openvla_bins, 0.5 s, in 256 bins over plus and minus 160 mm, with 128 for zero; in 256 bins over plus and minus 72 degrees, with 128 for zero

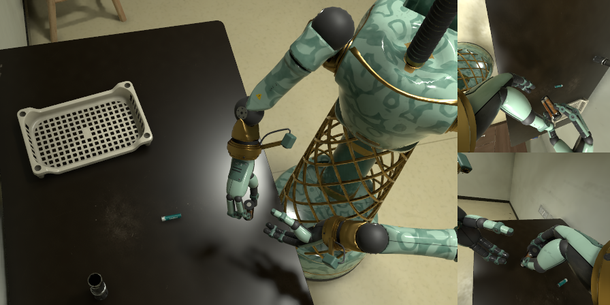R 42 110 1112, 27 66 70, -56 70 -44, 15, tips 13 26 104, 18 53 105, 3 54 104. L 88 138 1112, -90 -41 14, 8 -48 -87, 73, tips 13 4 105, 18 -83 105, 4 -82 105. Camera 1172, 9 -48 -87

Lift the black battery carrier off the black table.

128 128 128 128 128 128 2 128 128 128 128 128 128 128 128 128 101 115 132 126 131 119 233 128 128 128 128 128 128 128 128 128
